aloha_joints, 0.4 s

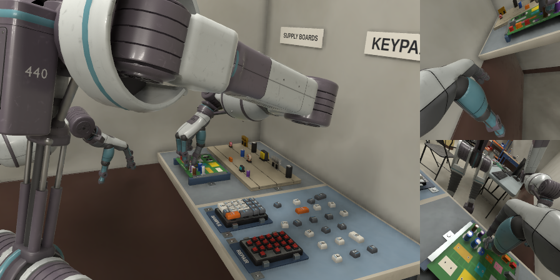R joints 84 20 -89 88 111 -85 -95, 526 81 57, -5 2 -100, -94 34 5, 2, tips 22 41 153, 24 71 156, 9 56 79. L joints -14 36 6 135 20 -64 22, 425 339 -13, 5 2 -100, -100 2 -5, 119, tips 21 14 152, 30 -130 154, 6 -130 154. Torso joints 534. Base. Camera -410 -621 528, 79 52 -32, 56 -83 2
[-0.239, 0.637, 0.104, 2.350, 0.356, -1.126, 0.382, 1.00, 0.021, 0.014, 0.152, 0.030, -0.130, 0.154, 0.006, -0.130, 0.154, 1.468, 0.343, -1.555, 1.535, 1.936, -1.492, -1.654, 0.01, 0.022, 0.041, 0.153, 0.024, 0.071, 0.156, 0.009, 0.056, 0.079, 0.534, 0.000, 0.000, 0.000]

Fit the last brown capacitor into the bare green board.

[-0.239, 0.637, 0.104, 2.350, 0.356, -1.126, 0.382, 1.00, 0.021, 0.013, 0.152, 0.030, -0.130, 0.154, 0.006, -0.130, 0.154, 1.469, 0.343, -1.555, 1.536, 1.936, -1.492, -1.653, 0.06, 0.022, 0.037, 0.153, 0.023, 0.076, 0.156, 0.009, 0.056, 0.079, 0.534, 0.000, 0.000, 0.000]
